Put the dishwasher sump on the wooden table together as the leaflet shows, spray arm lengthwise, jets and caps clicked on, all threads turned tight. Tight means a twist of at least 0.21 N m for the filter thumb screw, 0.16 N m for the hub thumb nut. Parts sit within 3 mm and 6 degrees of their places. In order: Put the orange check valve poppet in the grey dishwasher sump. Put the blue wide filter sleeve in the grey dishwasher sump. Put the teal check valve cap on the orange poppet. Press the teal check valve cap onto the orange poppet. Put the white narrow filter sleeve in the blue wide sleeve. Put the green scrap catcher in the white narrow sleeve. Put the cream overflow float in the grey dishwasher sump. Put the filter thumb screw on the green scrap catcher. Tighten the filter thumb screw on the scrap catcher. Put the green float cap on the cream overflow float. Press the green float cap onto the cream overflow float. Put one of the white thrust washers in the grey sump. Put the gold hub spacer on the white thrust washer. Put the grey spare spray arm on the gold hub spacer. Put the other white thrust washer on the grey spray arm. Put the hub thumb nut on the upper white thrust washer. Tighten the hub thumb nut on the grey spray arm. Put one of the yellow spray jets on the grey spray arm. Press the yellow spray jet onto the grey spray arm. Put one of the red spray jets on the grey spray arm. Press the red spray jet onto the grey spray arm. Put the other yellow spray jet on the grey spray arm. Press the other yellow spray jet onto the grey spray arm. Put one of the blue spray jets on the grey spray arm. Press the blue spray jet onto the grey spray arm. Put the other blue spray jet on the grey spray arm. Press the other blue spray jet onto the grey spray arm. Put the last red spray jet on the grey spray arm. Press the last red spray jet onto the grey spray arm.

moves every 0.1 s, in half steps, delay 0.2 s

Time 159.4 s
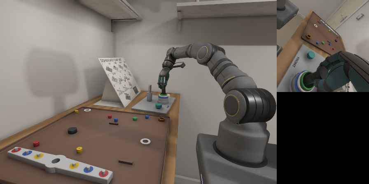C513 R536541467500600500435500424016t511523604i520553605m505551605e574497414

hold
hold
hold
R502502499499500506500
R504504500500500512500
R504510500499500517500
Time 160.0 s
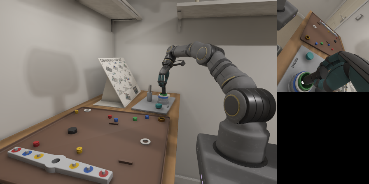C513 R536539467500600500435500424016t511523604i520553605m505551605e574497415

R504518500500500519500
R502524499499500513500
R503524501t503512497i498493498
R500520500
R498516501
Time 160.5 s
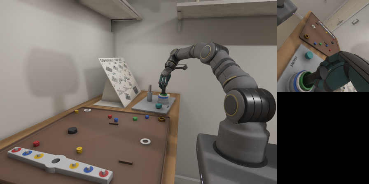C513 R536543467488599499435492424016t512523604i520553605m505551605e578496414

R497512499
R499510498
R499510498
R500510500
R498510501
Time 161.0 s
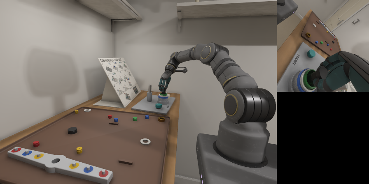C513 R536547467488599499435492424016t513523604i520553605m505551605e578496414

R497508499
R499504498
R499502498
hold
hold
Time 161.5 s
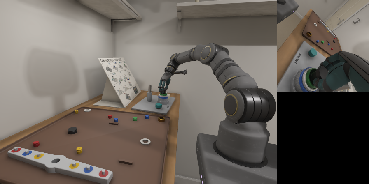C513 R536548467488599499435492424016t513523604i520553605m505551605e578497415

hold
Rt500509498i499494499m500496499
Rt500503500i500498500m500499500
Rt500499500i500501500m500501500
Rt500499500
Rt500499500i500502500m500502500
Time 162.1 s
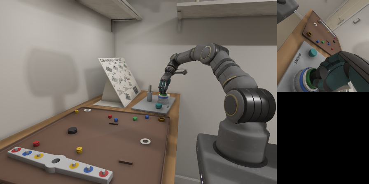C513 R536549467488599499435492424019t512522604i520554606m505551606e578497415

Rt500498500i500502500m500503500
Rt501494500i500506500m500508500
Rt501492500i500509500m500512500
Rt500493500
Rt500495500
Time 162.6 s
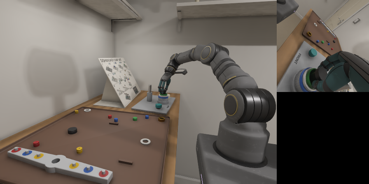C513 R536549467488599499435492424032t513516604i520560605m505560606e578497415

Rt500499500m500501499
Rt500501500
Rt500502500
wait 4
R500498500501500494500
R500498500501500487500
R497496499503500482500
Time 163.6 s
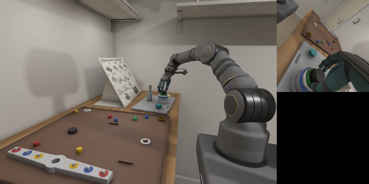C513 R537549467489599499435492424038t513514604i520564605m505564605e578497415

R497496499500500481500
R498498501501500487500
hold
R500500500
hold
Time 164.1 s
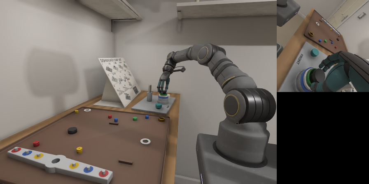C513 R537548467500600500435500424038t513514604i520564605m505564605e575497415

hold
Rt500505500i500495500m500496500
hold
Ri500494500m500496500
Rt500504500i500494500m500496500
Rt500499500i500494500m500496500
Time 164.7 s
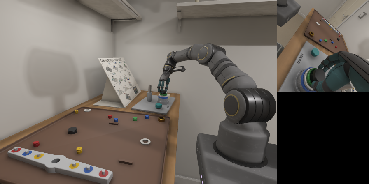C513 R537548467500600501435500424030t513518604i520559606m505560605e575497414

Ri500499499m500496500
Rt500504500i500497499m500499500
Rt501512498i499494499m500497499
Rt501518496i499491498m500494498
Rt501514497i499492498m500495498
R499500498499524498500t501514497i499491498m500494498
R499500498500566500500
R499498498500604500500
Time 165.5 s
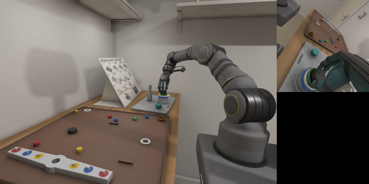C513 R537548467500600500434500425025t513519604i520557606m505557605e575496414

R499498498500622500500
R500500500500628500500t503515496
R500500500500628500500t503517495i498491497m499493497
R500500500500628500500t504519495i498490497m499492497
R500500500500628500500t504520495i498489497m500491497
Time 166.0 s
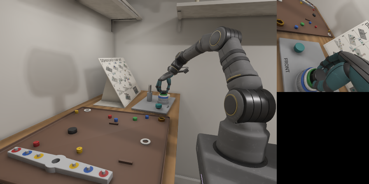C513 R537548467501600500400501509025t512519604i521556606m505557605e580478395

R499500498502620499500
R501500497502606499500t504519495
R499500498502594499500e472486451
R499500498500588500500
R496500498500586500500i498486496e460498473
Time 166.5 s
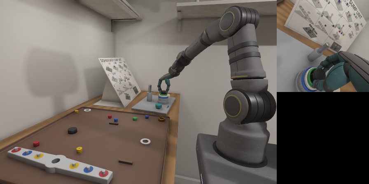C513 R537548467501600499441501580024t512521604i521557606m506558605e576470378

R497500499500586500500
R496500498501594497500
R499500498501610497500
R499498498501622494500
R499498498501628494500
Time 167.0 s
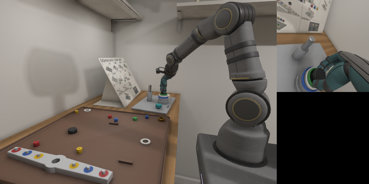C513 R537548467499600499508501600024t512521604i521557606m506558605e566471375

R497498499501628494500
R497498499501628497500
R497498499502628499500
R497498499500626500500
R499500498499598498500
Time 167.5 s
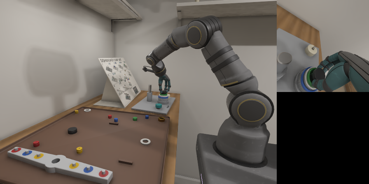C513 R537548467500600500589500546025t514520605i521557606m506558605e546485385

R499500498499554498500
hold
hold
R499498498
Rt502518495i497488496
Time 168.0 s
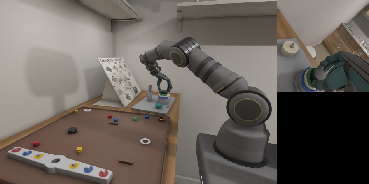C513 R537548467501600500600499493024t514520605i521557606m506557605e542495394

Rt501509498i499494499m500496499
R497498499500496500500t500499500i501500500m500501500
R497500499500488500500i500501500
R497500499500478500500t500499500i500501500m500501500
R497500499500452500500t500498500i499501500m500502500
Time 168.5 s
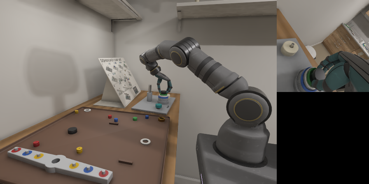C513 R537548467500600500600500496028t514519605i522559606m506559605e542495394

R498500501500418500500t500497500i500502500m500503500
R498498501500392500500t499495500i499507499m500507500
R500498500500382500500
R499500498500378500500t499498500i499503499m500502500
R499500498500378500500
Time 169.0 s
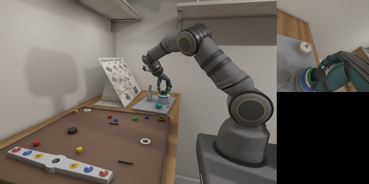C513 R537548467500600500583500556039t513514605i520565606m506566606e548481381

R499500498500380500500i500499500
R500500500498382501500i500499500m500499500
R498500501498388501500
R499498503501400502500
R499498503501408502500e554494515
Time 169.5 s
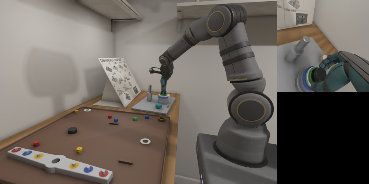C513 R536549466501600498502502600039t513514605i520565605m506565606e568471375

R502498503501412502500
R502498503500410500500e546504535
R498496504501408502500
R498498504499398503500
R497498502498386504500
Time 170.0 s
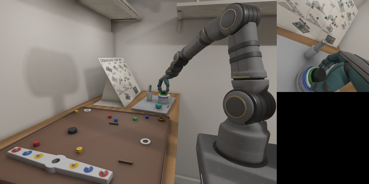C513 R537549467502600500435502576039t513514605i520565605m506565606e578471380

R497498502498378504500e527542589
R497498502498378504500
R499500503499378503500
R500500500498378501500
R500502500498378501500
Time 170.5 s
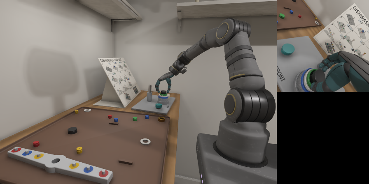C513 R536548467501600501400501493039t513514605i520565605m506565606e582480399

R500502500497386499500
R500502500499422498500
hold
R501498497500490500500
hold
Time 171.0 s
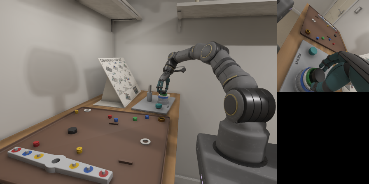C513 R536548467500600500431500428039t513514605i520565605m506565606e577496414

hold
Rt500503500i500498500m500497500
Rt500505500i500495500m500494500
Rt500505500
Rt500505500i500495500m500494500
Rt500499500i500495500m500494500
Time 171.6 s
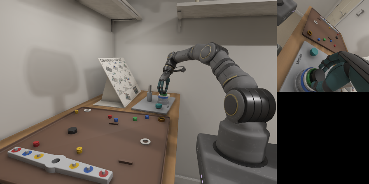C513 R537548467500600500431500427031t513517605i520561605m506560606e577497414

Ri500495500m500494499
Ri500495500m500500499
Rt500506499i500499500m499497499
Rt501514497i499497499m499494498
Rt501517496i499495498m499492497
R498500501500508500500t501515497i499494498
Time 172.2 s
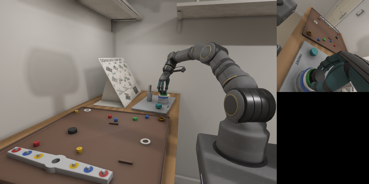C513 R537548467500600500431500427027t513517605i520556606m505557605e577497414

R497498499500544500500m500492497
R497498499500586500500m500492498
R499498498500616500500t500514497
R500498500500626500500
R500498500500626500500t501516496
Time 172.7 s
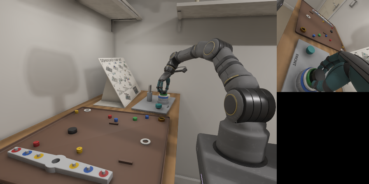C513 R536548467500600500411500455025t513518605i520556605m505556605e582486406

R500498500502626499500t502518496i499493499m500491497
R499498498502626499500t503519495i499492498m500490496
R499500498502624499500t503520495
R499500498500612500500m500489496
R499500498500598500500t504519495i498491497
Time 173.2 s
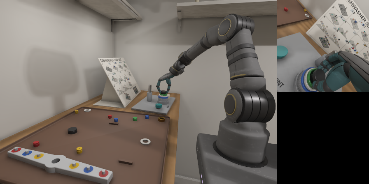C513 R537548467501600500414501551025t511519604i520556605m505556606e580472385

R498500497500590500500e463492460
R498500497500586500500
R496498498502586499500e453502478
R496498498501592497500
R496498498501604497500m499487495
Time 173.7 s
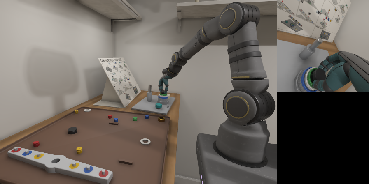C513 R537549467499600499474501597025t512520604i520557605m506557606e572470376

R497498499501616497500
R497498499501624494500
R496498498501626494500
R496498498501628497500
R496498498501626497500
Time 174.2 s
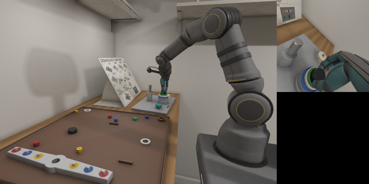C513 R537549467499600500557501582025t513520604i520557605m505557606e556476379

R494498499499626498500
R494498499499612498500
R494498499499572498500
hold
hold
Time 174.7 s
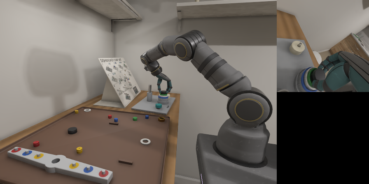C513 R537549467500600501600500500025t513520604i520557605m505557606e543494394

hold
Rt502516496m500489496
R496498498500492500500t501507498i499496499m500495498
R496498498500484500500t500499500i500501500m499500500
R496498498500468500500i500501500m500501500
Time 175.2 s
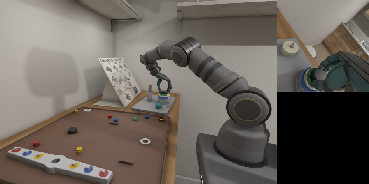C513 R537549467500600500600500494025t513519604i520557605m505557606e542494395

R496496500499436498500t499499500i500501500m500501500
R497498499499404498500t499498500i500502500m500502500
R497498499500384500500t500496500i500503500m500504500
R497498499500378500500t500496500i500505500m500507499
R497500499500376500500i500504500m501505499
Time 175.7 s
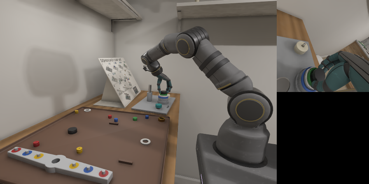C513 R537548467500600500589500546032t513516604i520561605m505561606e548483384

R499500498500378500500i500502500m501502499
R499500498500382500500
R500500500500386500500
R498500501500396500500
R499498503500406500500e556490507
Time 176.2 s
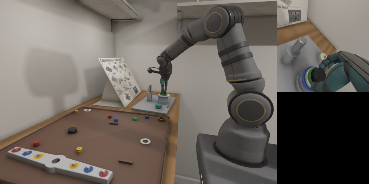C513 R536549466500600499513501599038t513514604i520565605m506565605e566471375

R499498503500412500500
R502498503501414502500e545500526
R499498503501412502500
R498496504499406503500e539512547
R495498503499394503500
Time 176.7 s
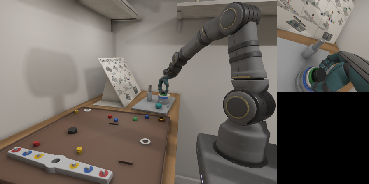C513 R537549467502600500444501583039t513514604i520565605m506565605e577470379

R497498502499384503500
R498498501499378503500
R498498501497376502500
R498500501498376501500
R500502500498376501500
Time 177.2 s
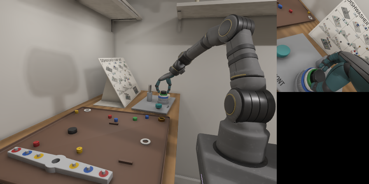C513 R536548467501600501400501508039t513514604i520565605m506565605e583478396

R500502500498378501500
R500502500499392498500
R500500500499430498500
hold
hold
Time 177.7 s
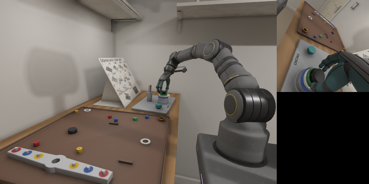C513 R536548467500600500430500428039t513514604i520565605m506565605e578496414

hold
hold
Rt500504500i500496500m500497500
Rt500505500i500495500m500496500
Rt500505500i500495500m500496500
Rt500501500i500494500m500496500
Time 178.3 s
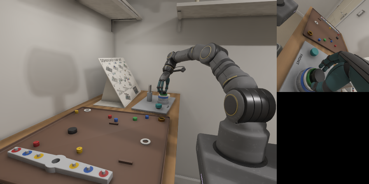C513 R537548467501600500432500426033t513517604i520562605m506563605e577497415

Rt500499500i500495500m500496500
Ri500494500m500496500
Ri500499500m500496501
Rm500496501
Rt500503500i500497499m500499500
Rt500510498i499492498m499497498
Rt501515497i499490498m499494497
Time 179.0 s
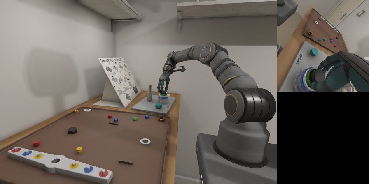C513 R537548467501600500432500427026t513518604i520556606m505556605e577497415

hold
R500500500500512500500t501514497i498490498m500493498
R498500501500552500500i498490497
R498500501500594500500t501515497
R500500500500620500500t502517496i498490497m500493497
R500500500500626500500t502519495i498489497m500492497
R500500500502626499500t503520495
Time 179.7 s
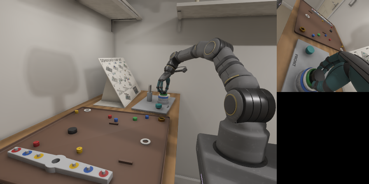C513 R536548467501600500410500457025t512518604i520555606m505555605e582486406

R500500500502628499500
R501500497502628499500
R501500497500622500500
R501500497500608500500
R501500497500596500500i498488496m499490496
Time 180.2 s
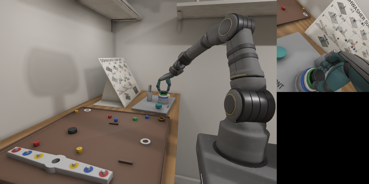C513 R536548467501600500416501554025t511519604i520555606m506556605e580472384

R498500497502588499500e464492461
R498500497502586499500
R497500495502584499500e454502479
R498500497499590498500t505517496i498486496m500489496
R496500498501604497500
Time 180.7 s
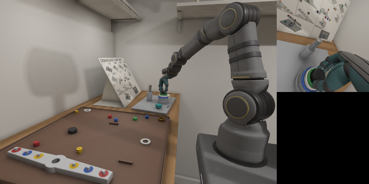C513 R537548467499600499476501597024t511520604i521556606m505557605e573470376

R496500498501618497500
R496498498502626496500
R496498498500628496500
R496498498500628496500
R493498497501626497500
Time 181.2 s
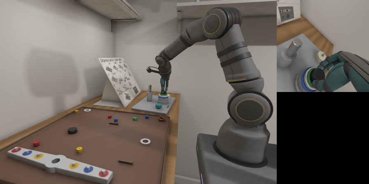C513 R537548467499600500559501581024t513519605i521556606m506557605e556476380

R493498497501626497500
R493500497499610498500
R493500497497568499500
hold
hold
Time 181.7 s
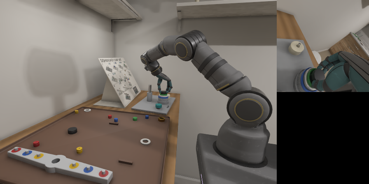C513 R537548467500600501600500499024t513519605i521556606m506556605e543493394

R494498499499500498500
hold
hold
R494498499500496500500t502511498i498492498m500494498
R494498499500492500500t500502500i500499500m500499500
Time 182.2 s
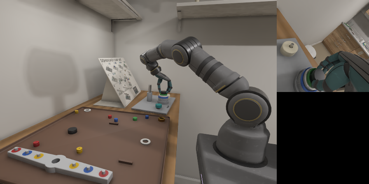C513 R537548467500600500600500493024t513519605i521556606m506556605e543494395

R494498499499484498500t500499500i500501500m500501500
R494500499499470498500t500499500i500501500m500501500
R496500500500436500500t500498500i500501500m500502500
R496498500500404500500t500497500i500501500m500502500
R497498499499382498500t500494500i500509499m500507500
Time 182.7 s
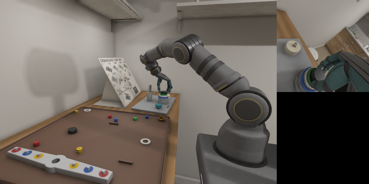C513 R537548467500600500599500512029t513517605i521559607m506559606e544490391

R497498499499374498500t500497499i499509498m500507499
R497500499500374500500i499505499m500504499
R497500499500374500500i499500500
R499500498500376500500t499501500m500499500
R499500498500380500500i500498500
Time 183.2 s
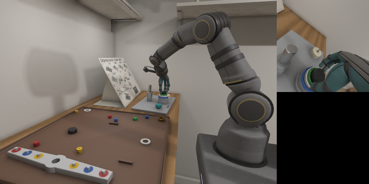C513 R536548467500600499546501589040t513513604i520567605m506566605e560474377

R500500500501392502500i500499500e570482499
R499498503501404502500
R502498503501412502500e548498520
R500498504500412500500
R500498504499410503500e540510541
